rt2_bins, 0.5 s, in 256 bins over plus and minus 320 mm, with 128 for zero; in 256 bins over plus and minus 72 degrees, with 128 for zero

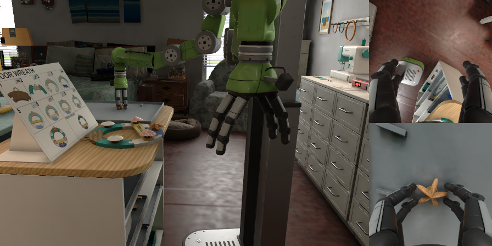R 530 -427 22, 1 1 -100, -17 98 1, 55, tips 19 -35 147, 18 36 147, -18 36 147, -18 -36 147. L 171 619 174, 0 0 -100, 95 33 0, 126, tips 18 74 147, 18 -74 147, -18 -74 147, -18 74 147. Base. Camera 352 1161 359, -10 -96 -26, -100 10 1

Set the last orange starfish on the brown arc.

0 128 130 136 128 128 128 177 128 128 128 128 128 128 128 128 128 128 128 128 128 128 128 128 128 128 0 128 128 128 128 128 128 128 128 128 128 128 128 128 128 128
